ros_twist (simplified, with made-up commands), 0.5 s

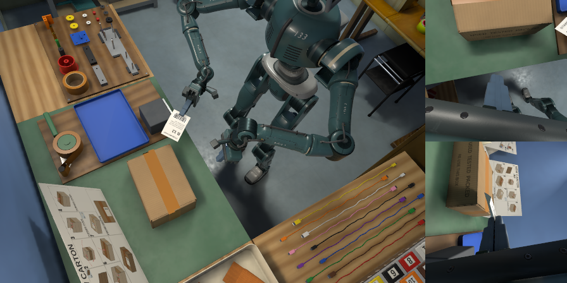R 538 -61 177, 88 46 -15, 9 15 99, 0. L 551 197 217, 26 -15 -95, -51 -86 0, 0. Base. Camera 974 527 1268, -37 -33 -87, -79 60 11

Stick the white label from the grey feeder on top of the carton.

right_twist: {linear: {x: 0.046, y: 0.193, z: 0.034}, angular: {x: -0.19, y: 0.24, z: 1.04}}
right_gripper: {position: 0.000}
left_twist: {linear: {x: 0.000, y: -0.001, z: -0.001}, angular: {x: 0.00, y: 0.00, z: 0.00}}
left_gripper: {position: 0.000}
cmd_vel: {linear: {x: 0.000, y: 0.000}, angular: {z: 0.000}}
